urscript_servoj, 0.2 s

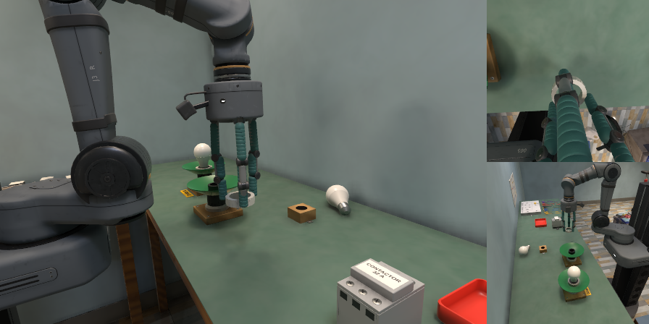R joints 36 -22 -11 124 -23 79 -80, 386 -146 118, 0 -1 -100, 69 -72 0, 51. Torso joints 606. Camera 173 -582 281, 45 87 -21, 88 -47 -6
servoj([0.6363, -0.3892, -0.1987, 2.1717, -0.3988, 1.3806, -1.3973])
rq_move(153)
set_torso([0.606])

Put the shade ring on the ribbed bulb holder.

servoj([0.5365, -0.4510, -0.2250, 2.1935, -0.3916, 1.3871, -1.3909])
rq_move(160)
